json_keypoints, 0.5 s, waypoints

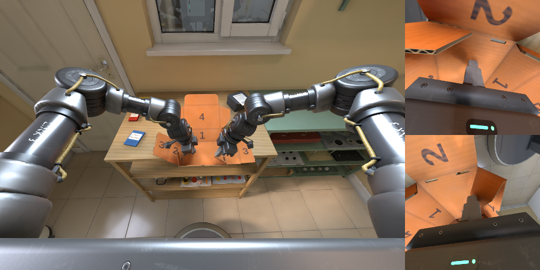R 468 -73 59, -2 37 -93, -100 -3 0, 0. L 516 47 17, 15 -23 -96, 99 6 14, 0. Base. Head 0 50. Camera 124 0 607, 64 0 -76, 0 -100 0
{"right": {"points": [470.0, -117.2, 170.3, 478.0, -72.7, 58.7, 458.0, -73.3, 58.8]}, "left": {"points": [497.4, 74.4, 132.0, 525.4, 47.2, 18.1, 505.7, 45.9, 15.3]}, "base": [0.0, 0.0, 0.000], "head": [0.000, 0.873]}

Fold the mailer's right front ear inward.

{"right": {"points": [477.0, -145.6, 171.7, 485.5, -99.9, 60.6, 465.5, -100.5, 60.6]}, "left": {"points": [497.9, 74.4, 120.0, 524.6, 47.1, 5.9, 504.8, 45.8, 3.3]}, "head": [0.001, 0.873]}
